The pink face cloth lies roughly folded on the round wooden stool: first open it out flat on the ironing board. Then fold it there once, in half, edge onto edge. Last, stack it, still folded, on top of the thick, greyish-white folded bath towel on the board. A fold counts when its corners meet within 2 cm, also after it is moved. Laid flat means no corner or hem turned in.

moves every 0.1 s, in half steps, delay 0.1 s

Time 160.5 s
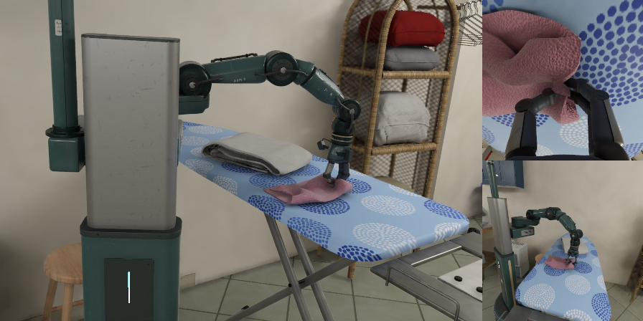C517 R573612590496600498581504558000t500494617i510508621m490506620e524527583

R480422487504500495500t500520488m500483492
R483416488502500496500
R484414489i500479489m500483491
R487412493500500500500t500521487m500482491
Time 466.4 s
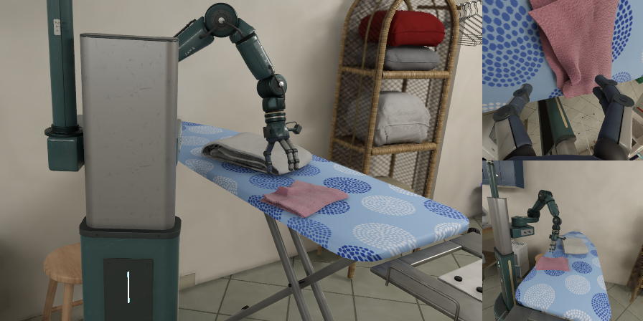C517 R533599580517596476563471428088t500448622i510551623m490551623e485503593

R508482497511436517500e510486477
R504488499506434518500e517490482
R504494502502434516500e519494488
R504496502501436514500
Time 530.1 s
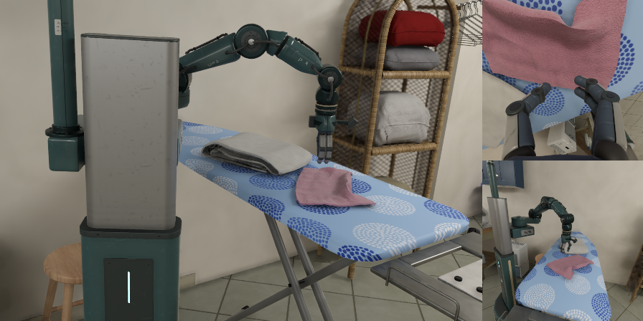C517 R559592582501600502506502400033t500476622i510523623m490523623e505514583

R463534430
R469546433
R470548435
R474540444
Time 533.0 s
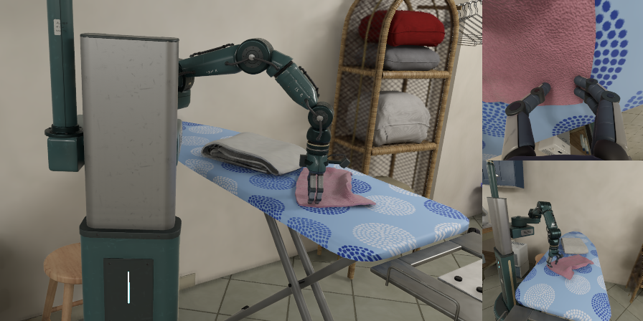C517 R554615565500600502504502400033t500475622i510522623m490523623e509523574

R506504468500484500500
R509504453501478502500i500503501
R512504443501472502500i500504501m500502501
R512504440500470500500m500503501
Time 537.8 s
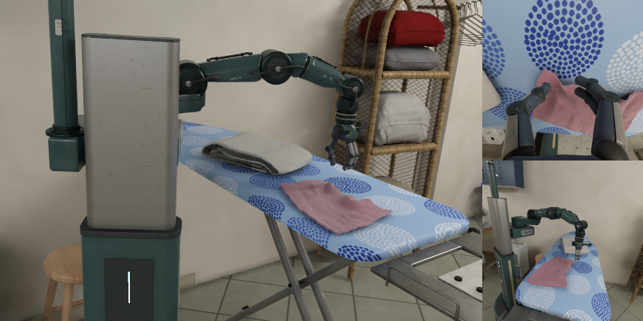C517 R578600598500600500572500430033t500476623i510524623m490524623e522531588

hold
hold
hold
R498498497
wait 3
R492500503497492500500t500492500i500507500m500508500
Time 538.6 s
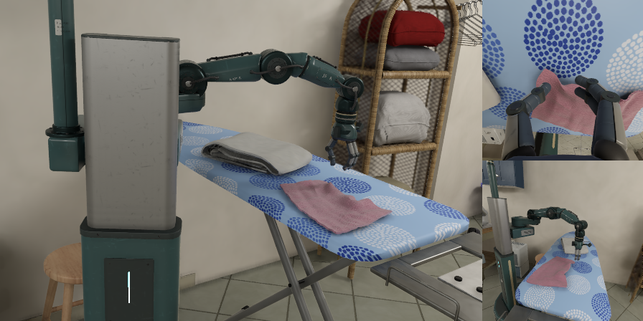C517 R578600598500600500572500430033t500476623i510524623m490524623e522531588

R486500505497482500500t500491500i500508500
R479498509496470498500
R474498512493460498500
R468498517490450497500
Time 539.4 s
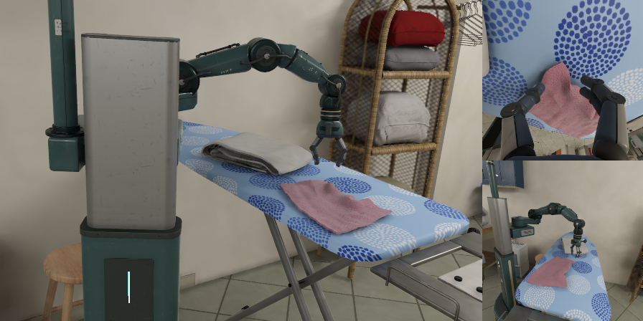C517 R569600603505599491597493478049t500467623i510532623m490531623e513523596

R463500518486442501500
R463500518485442504500
R465498520485442504500e468488524
R468498517487448503500e469490522
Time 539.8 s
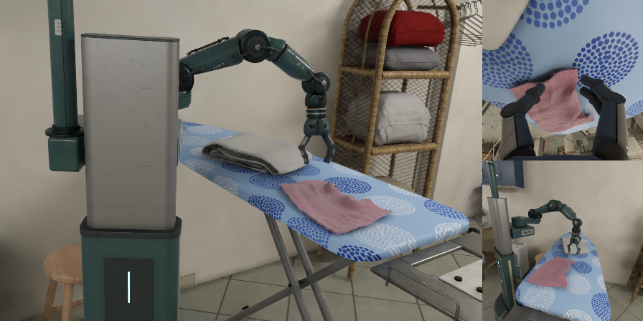C517 R560600608510598483596495529050t500467623i510532623m490531623e504518603

R471498515488458501500
R479498509491468502500
R485498504494478502500
R493498500
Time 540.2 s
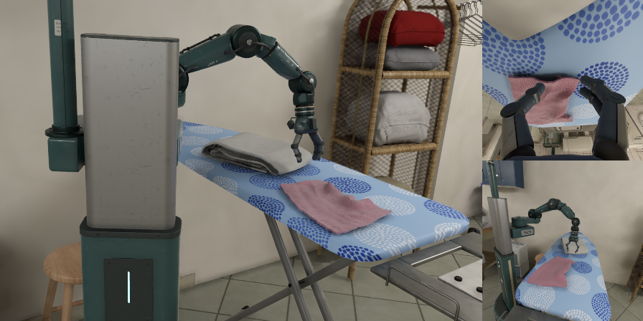C517 R555600611515597479583499556050t500467623i510532623m490531623e500515606

R496500498500498500500
hold
R499498498
R500498497t500504500i500496500m500496500
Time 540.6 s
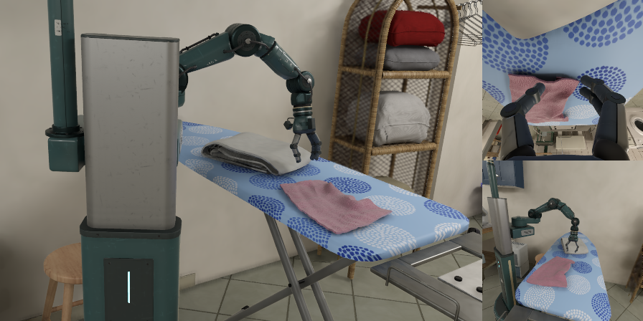C517 R555600611515597479581500559050t500467623i510532623m490531623e499515606

R508498484504504502500t500505500i500495500m500495500
R517500467508506504500t500505500i500495500m500495500
R534502443512510509500t500501499i500499499m500499500
R545504425517514512500t500509498i500493499m500494499
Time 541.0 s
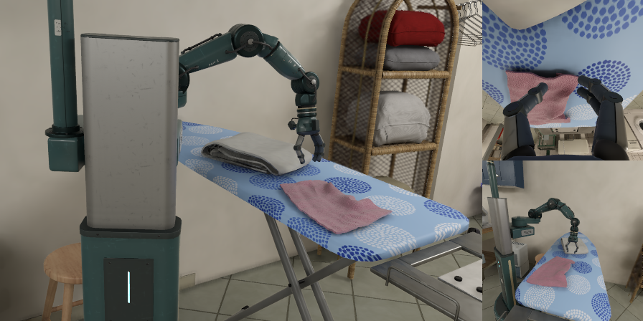C517 R559600604511598483584500555041t500472622i510527623m490527623e504516600

R554512416518518514500t500502500i500498500m500498500
R553522418519518515500t500508499i500494499m500494499
R540530437515516513500t500498501i500500501m500500501
R524534459507512510500i500501500
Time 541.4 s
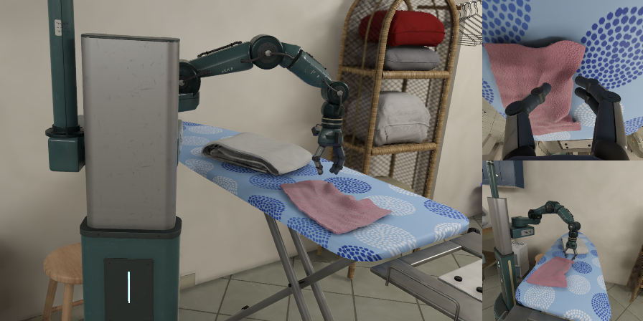C517 R570605588498600496590503543030t500478622i510523623m490523623e518524586

R511534479504506505500
R504532492502502503500i500501500m500501500
R500532497
R499528498
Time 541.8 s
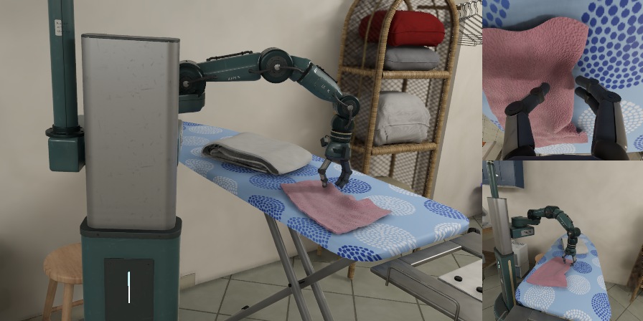C517 R572613585495600498591506541035t500474622i510524623m490525623e523531582

R497516500
hold
hold
hold
Rt500505500i500495500m500495500
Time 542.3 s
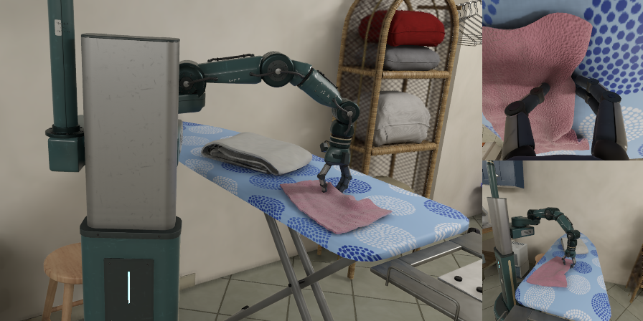C517 R571615585495600498591506541035t500475622i510524623m490525623e523532582

hold
Rt500506500i500495500m500495500
Rt500506500i500495500m500495500
Rt500506500i500495500m500495500
Rt500506500i500495500m500495500
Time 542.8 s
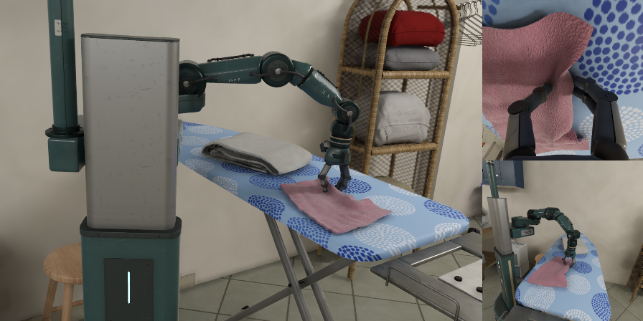C517 R571615585495600498591506541026t500479623i510520623m490520623e523532582

Rt500507500i500494500m500494500
Rt500502499m500494499
Ri500493499m500493499
Ri500493499m500493499
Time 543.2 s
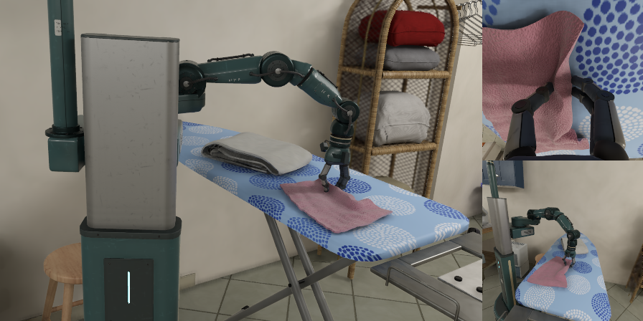C517 R572615585495600498591506541020t500481623i510517624m490515624e523532582

Ri500493499m500493499
Rt500502499i500493499
Rt500503499i500494499m500496499
Rt500517494i500488495m500488495
Rt500529487i500479490m500480490
Rt500534481i500474486m500475486
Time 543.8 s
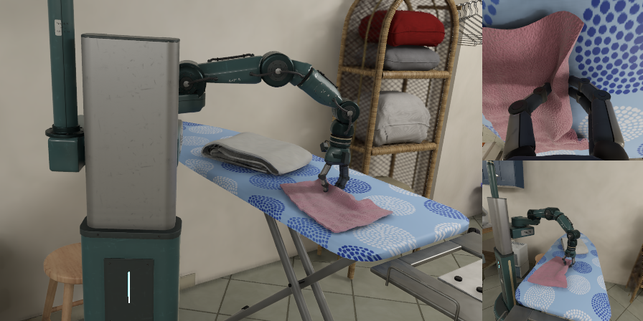C517 R572615585495600498591505541018t500480623i510513624m490511624e523532582

hold
Rm500479488
hold
hold
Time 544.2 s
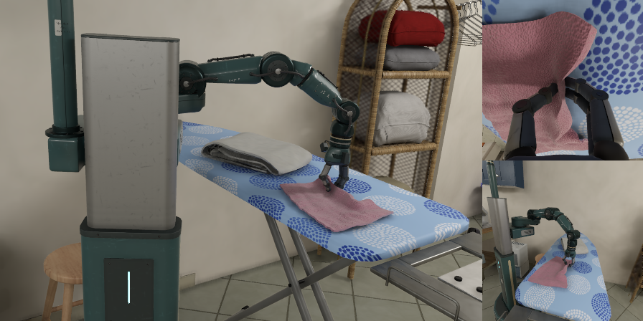C517 R571615585495600498591506541004t500488620i510507621m490506621e523532582

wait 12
R492486496502502496500
R487472493504502489500
R481460492508500484500
R477454490508500481500t500526484
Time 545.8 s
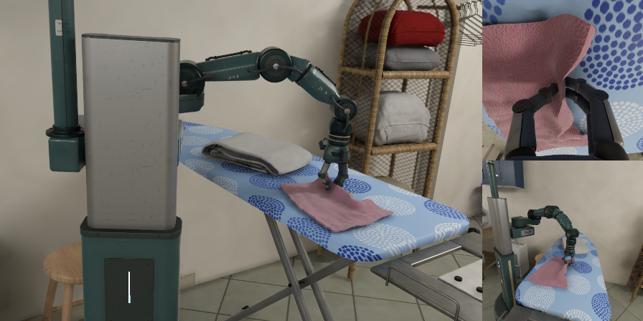C517 R571612584499600499592501540004t500488620i510507621m490506621e520527582

R473454488510500477500
R473454488514500472500
R473456488516500468500i500479489
R473460488514500466500e430460491
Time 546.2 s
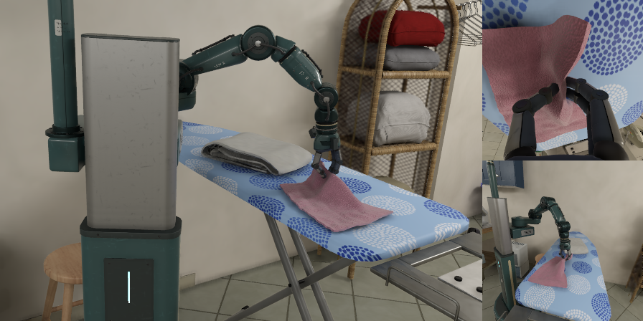C517 R566602582517598508590482540004t500488620i510508621m490507622e509513581

R477468490511502471500
R483478491508502481500m500478487
R492490493504500489500
hold
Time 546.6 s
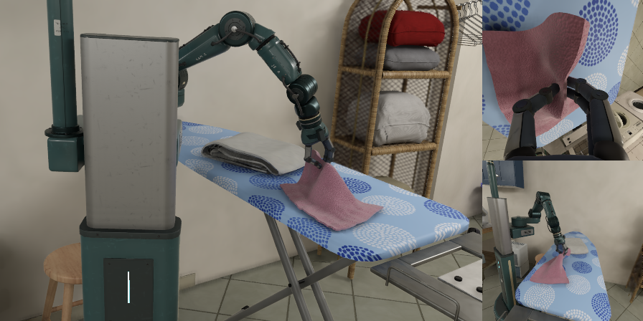C517 R561595580537592516584460536004t500489620i510508622m490507622e496507579

R500500500
hold
hold
hold
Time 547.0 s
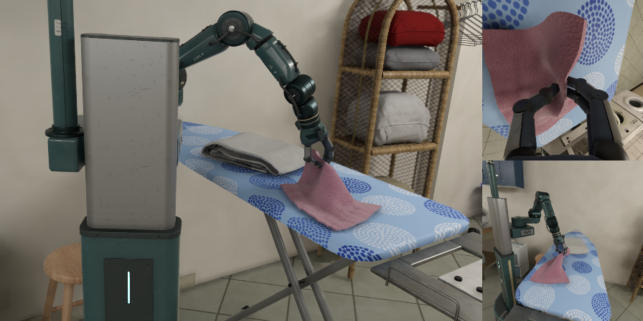C517 R561595580538591517583458536004t500489620i510508622m490507622e495507579

hold
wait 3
R491502495504492495500
R482506486509486488500
R476510478511480484500
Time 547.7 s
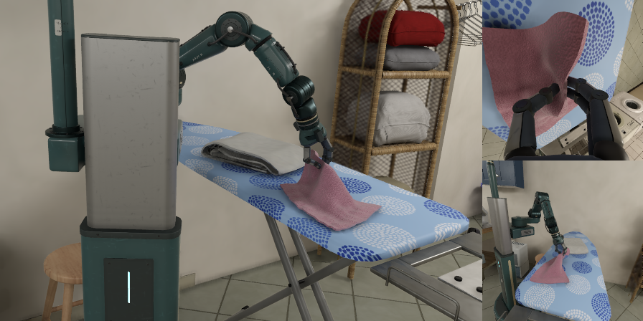C517 R560596579541589521579454539004t500489620i510508622m490507622e493509577

R473512475511476481500
R473516475513474480500m500477487
R476520476513474480500
R483528478511476481500
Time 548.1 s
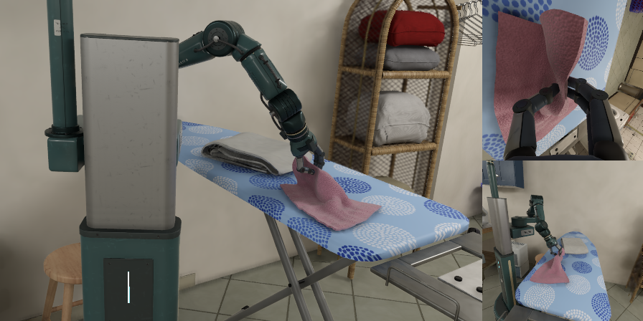C517 R554599574547580538564440548004t500490619i510509622m490508623e488516569

R489536483511478484500
R492536486510482487500
R494530489510486490500i500477487
R496518495505492494500
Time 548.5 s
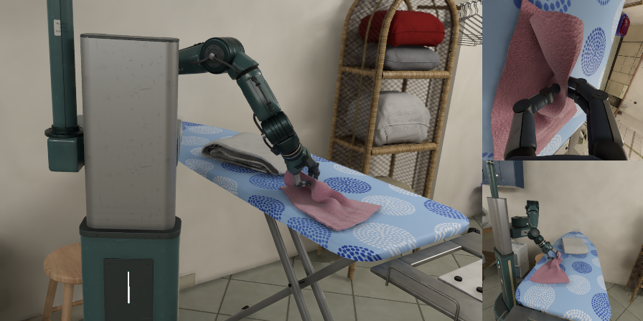C517 R552606570549571550550430550004t500490619i510509622m490508623e489526562

R497506500
hold
hold
hold
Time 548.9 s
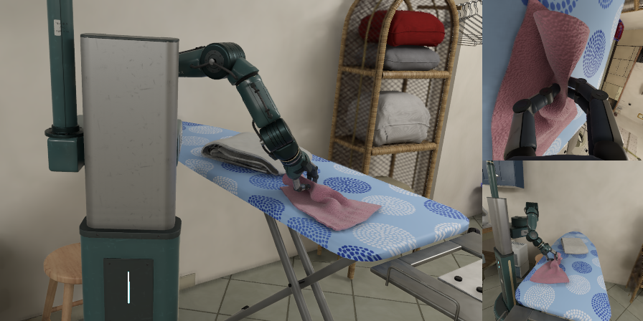C517 R552607570549570551549429551004t500490619i510509622m490508623e489527561

hold
R501500502
hold
hold
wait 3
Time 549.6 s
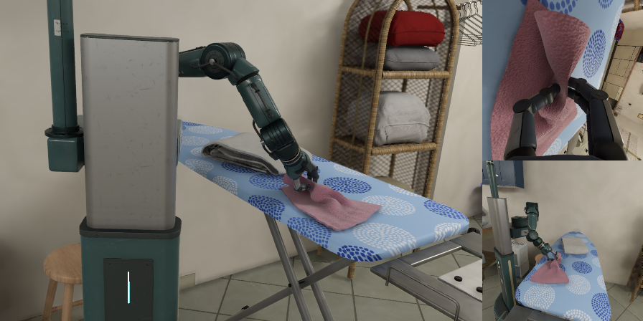C517 R552607571549571551549429551004t500490619i510509622m490508623e489527561

Rt500518490i500484491m500483490
Rt500500499i500502498m500502498
Rt500484503i500517501m500518501
Rt500480503i500520501m500521500
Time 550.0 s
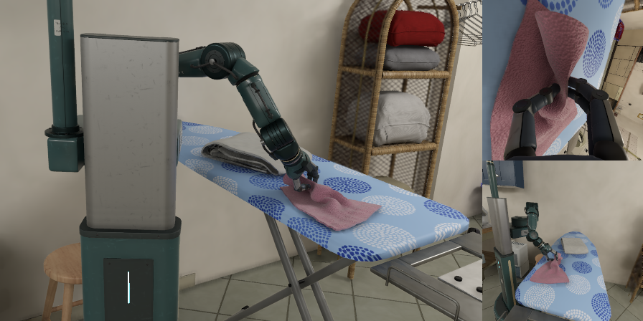C517 R552607571549571551549429551007t500489619i510511622m490510622e489527561

Rt500481503i500518501m500519501
Rt500491501i500509500m500509500
Ri500503500
hold
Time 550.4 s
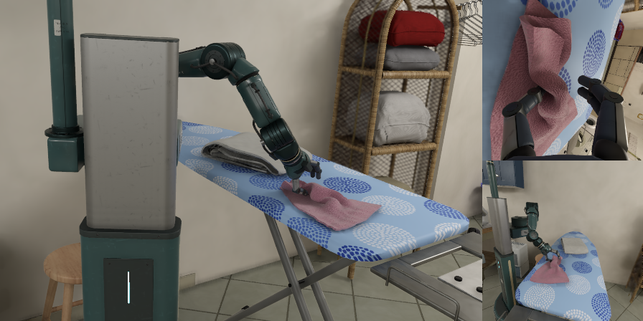C517 R552607571549570551549429551045t500470623i510529623m490529623e489527561

hold
Rt500501500
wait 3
R496496498
R494492495498500501500
R490490493
R484484489497500502500
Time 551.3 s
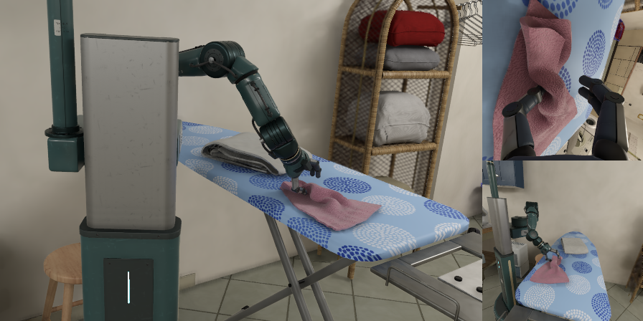C517 R551606570549571551549430551045t500470623i510529623m490529623e488525561

R478476484494500505500
R475472484493500508500e490456500
R475470487493500508500e491454502
R477468503488502514500
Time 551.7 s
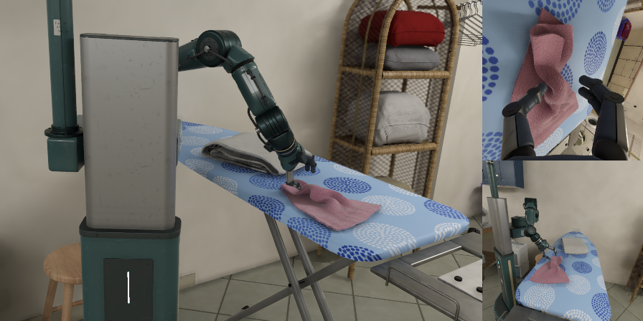C517 R546600566546576547553435554045t500470623i510529623m490529623e486517561

R479464519483506521500
R481458537475510527500
R483454553472512532500
R486458564468512534500
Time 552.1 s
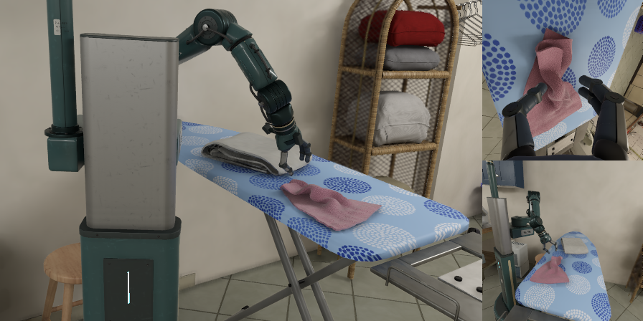C517 R542592573532590530567456560045t500470623i510529623m490529623e483503573

R491464567470512536500
R501482567471512535500
R509500567474510532500
R510508558480508526500
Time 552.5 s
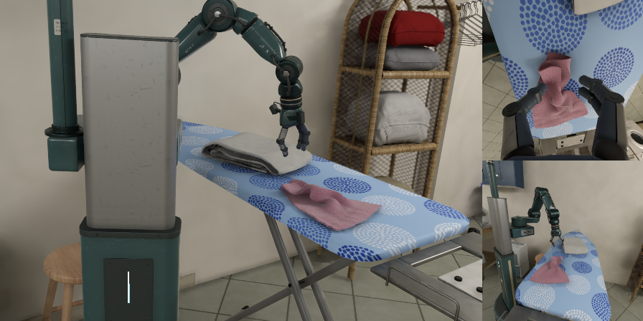C517 R541587588509599507579489560045t500470623i510529623m490529623e488500586

R507508542483506518500
R503504523492502509500
hold
hold
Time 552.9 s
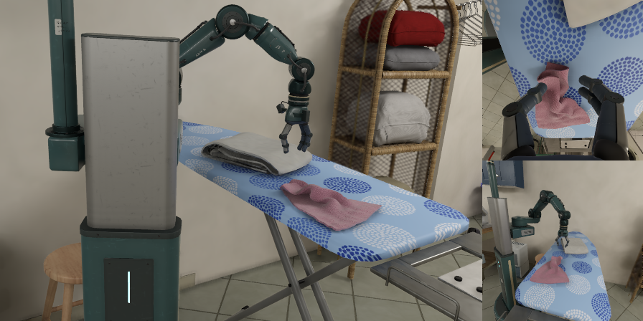C517 R542589594500600499581500559045t500470623i510529623m490529623e492503591

hold
hold
R503508490496500508500t500505500i500495500m500495500
R507518482488500517500
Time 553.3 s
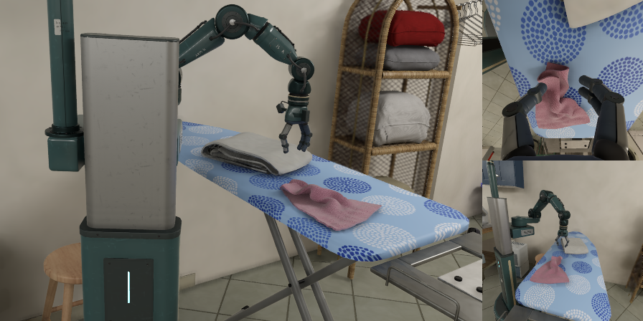C517 R542589593498600498581503559043t500471623i510529623m490529623e494504591

R515530471481500527500i500495500m500495500
R519540460475500537500t500508498i500494499m500494499
R520544454472500539500t500502500i500499500m500499500
R517542457472502536500t500499500m500499500
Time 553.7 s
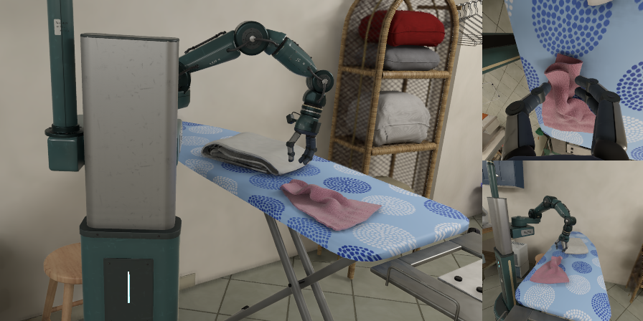C517 R545596587476596484577529556031t500478622i510523623m490523623e505513591

R510536467478502527500i500501500m500501500
R504530479488500517500
R498528491
R498528497498500501500
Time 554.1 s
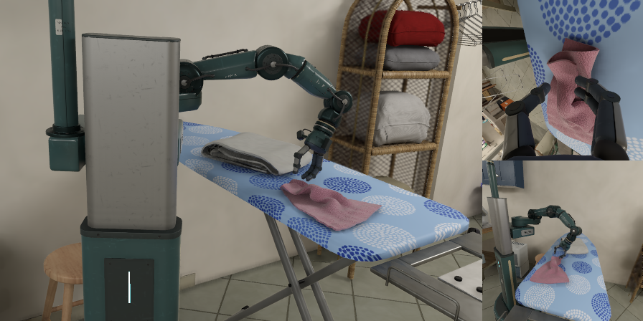C517 R548605580459587471570550551034t500475622i510524623m490524623e519530589

R496528498
R496526498
R491518495
R484508489
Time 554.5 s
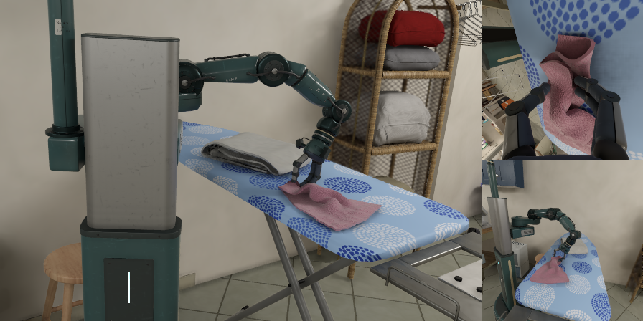C517 R547610579459586471570550550034t500475622i510523623m490524623e520533589

R480502487
R479500486
R480498487
R483498488
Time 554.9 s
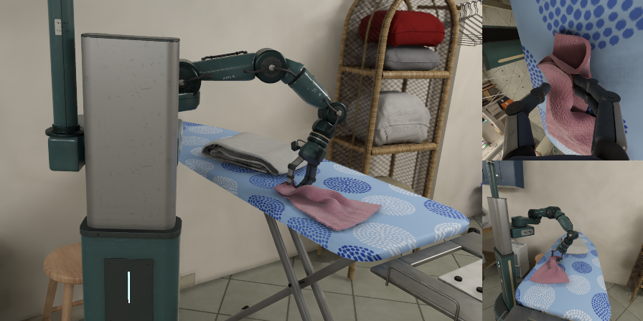C517 R543611577459587471570550550034t500475622i510523623m490524623e518530588

R490498493
R495500496
Ri500501501
hold
hold
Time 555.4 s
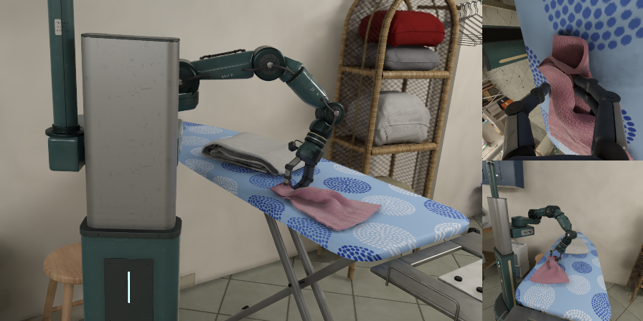C517 R542611576459587471570550550034t500475622i510524624m490524623e517529588

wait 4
R494494495
R488490491
R485490491
R487492493i500500499
R491494495
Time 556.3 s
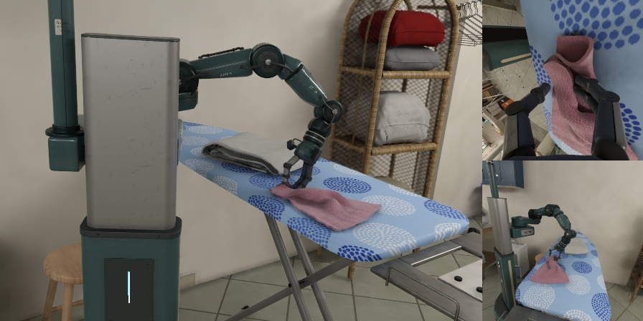C517 R540609574459587471570550550034t500475622i510524624m490524623e516526587

hold
R499500498
hold
hold
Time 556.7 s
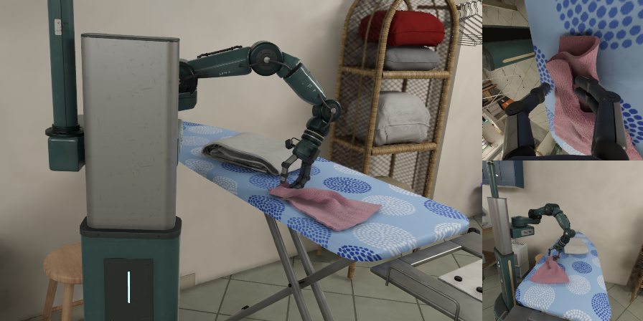C517 R539609574459587471570550550034t500475622i510524623m490524623e516526587

hold
R497500500507498492500
R496502498513498485500
R493502498517498477500
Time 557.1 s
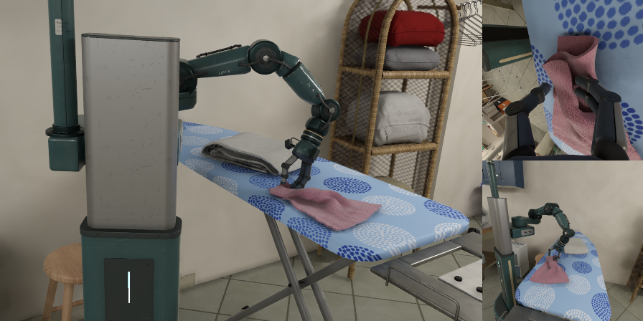C517 R539609574464590475573544553034t500475622i510524623m490524623e513523586

R493504498521496471500
R495506496524496469500e455466481
R495506496524496469500
R493506498524496469500
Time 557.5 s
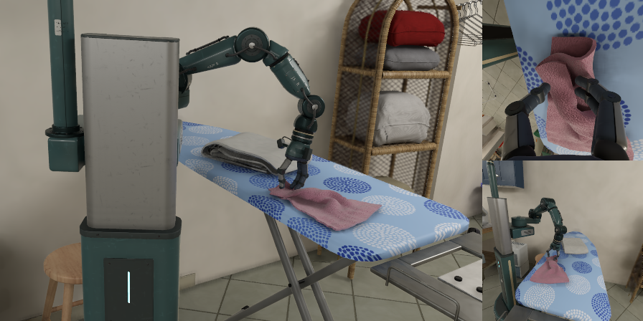C517 R539611574484598489578520560034t500475622i510524623m490524623e507517583

R495506496525498470500
R495506496519498475500
R496504495514498482500
R496502498507498490500
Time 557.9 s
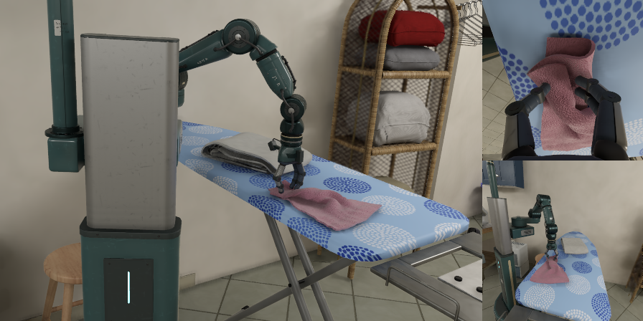C517 R538612573504600504578494563034t500475622i510524623m490524623e500512579

hold
R500500500
hold
hold
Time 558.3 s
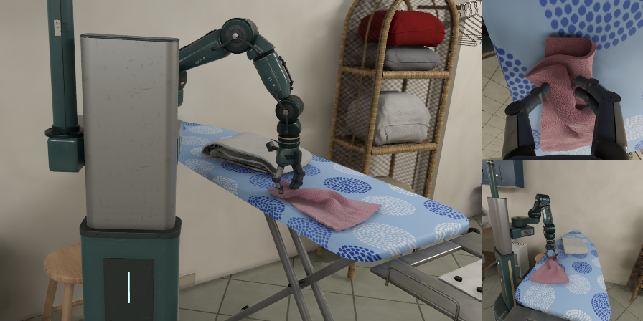C517 R538612573507600506577491563034t500475622i510524623m490524623e498511577

R497500500t500505500i500496500m500495500
R496500498
R495498496t500505500i500496500m500495500
R495498496t500505500i500496500m500495500
R495500496t500505500i500496500m500495500
